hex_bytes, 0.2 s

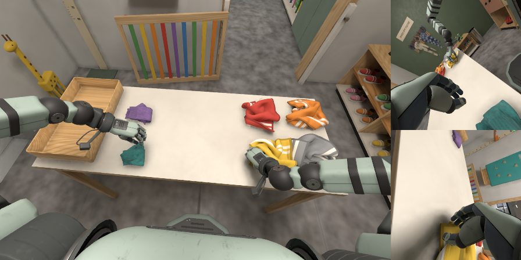R 228 655 258, 24 95 19, -48 -5 88, 28, tips 12 19 105, 18 59 105, 3 59 105, -11 61 102. L -206 560 296, 18 98 1, -98 18 2, 6, tips 13 -30 104, 18 -48 105, 3 -49 106, -11 -49 102. Base. Head 5 58. Camera 687, 0 85 53, 100 0 0

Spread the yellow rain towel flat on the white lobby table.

8177F885B7DE7FA803A77800800800800800800800800800800800800800800800800800800EDB800800800800800800800800800800800800800800800800800
